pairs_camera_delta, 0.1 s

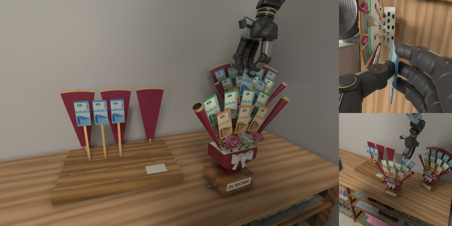R 291 -152 668, -19 96 22, -38 -28 88, 0, tips 0 -11 175, 30 8 177, 0 9 178, -30 7 177. Base. Camera 490, 3 -94 -33

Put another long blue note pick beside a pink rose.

position x=-2 y=+7 z=+2 rotation rx=-0.1 ry=+0.0 rz=+0.0 thumb thumb_x=+0 thumb_y=+13 thumb_z=-6 index index_x=+0 index_y=-5 index_z=-2 middle middle_x=+0 middle_y=-11 middle_z=-4 ring ring_x=+0 ring_y=-5 ring_z=-2 | base forward=+0 left=+0 turn_left=+0.0
